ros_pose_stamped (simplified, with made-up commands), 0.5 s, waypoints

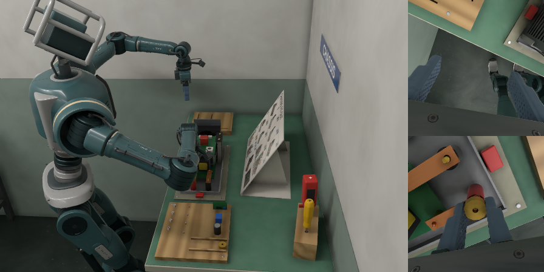R 402 -113 52, 0 1 -100, -68 -74 -1, 24. L 523 298 215, 0 0 -100, -24 -97 0, 84. Base. Camera 44 -1335 995, 28 81 -51, 94 -35 -4
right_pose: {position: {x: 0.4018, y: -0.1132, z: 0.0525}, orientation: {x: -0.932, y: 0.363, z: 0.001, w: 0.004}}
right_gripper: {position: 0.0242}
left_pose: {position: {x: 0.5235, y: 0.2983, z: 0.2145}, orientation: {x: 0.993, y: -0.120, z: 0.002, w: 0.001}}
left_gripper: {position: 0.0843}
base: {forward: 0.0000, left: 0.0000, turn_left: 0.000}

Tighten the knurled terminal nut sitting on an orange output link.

right_pose: {position: {x: 0.4042, y: -0.1154, z: 0.0514}, orientation: {x: -0.735, y: 0.678, z: 0.002, w: -0.002}}
right_gripper: {position: 0.0002}
left_pose: {position: {x: 0.5238, y: 0.2978, z: 0.2146}, orientation: {x: 0.993, y: -0.120, z: 0.001, w: 0.001}}
base: {forward: 0.0000, left: -0.0001, turn_left: 0.000}
